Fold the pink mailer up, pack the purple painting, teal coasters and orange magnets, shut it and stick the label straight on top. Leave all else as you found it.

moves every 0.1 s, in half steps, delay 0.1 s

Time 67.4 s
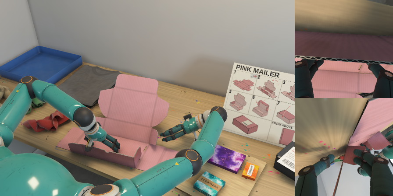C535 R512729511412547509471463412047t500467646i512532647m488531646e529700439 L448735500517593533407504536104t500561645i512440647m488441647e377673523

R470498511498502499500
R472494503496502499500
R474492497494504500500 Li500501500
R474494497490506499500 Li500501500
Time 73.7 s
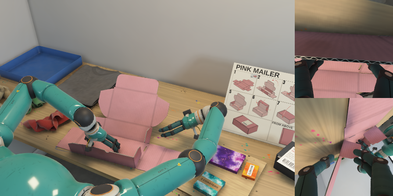C535 R513722510412547509470461413047t500467646i512531647m488532646e531697438 L448735500516593533407503536104t500561646i512440646m488441647e378673523

hold
hold
R495494495496508491500t500494500i500507500m500506500 L496514499t500498501i500502502m500497500
R488486484492516483500e551488424 L493502494i500501502
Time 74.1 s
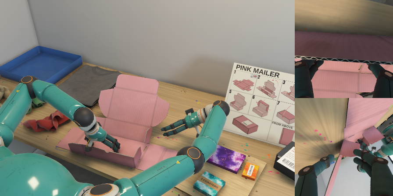C535 R514721509414550510467461414049t500466646i512532647m488532646e533696435 L447735500516593533407503536104t500561646i512439647m488440647e378673523

R483480477491520481500 L493490488t500500501m500498500
R479478476490520483500 L493478486t500501500
R476476473489522480500i500501500 L495466488t500503499i500499499
R470468465485530471500 L491452485i500498499
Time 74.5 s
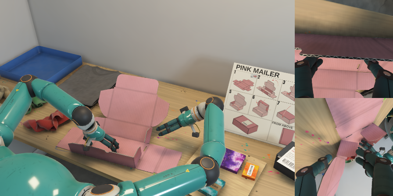C535 R511717505422560517452460422059t500462646i512538647m488537646e540693423 L446731497516593533407503536104t500561647i512441648m488438647e378672523

R464462455482538464500 L489440480
R457456451479542461500 L486434476i500498499
R453458452478546459500 L482436475498500501500
R443466464479550461500e496436482 L466446472495500505500
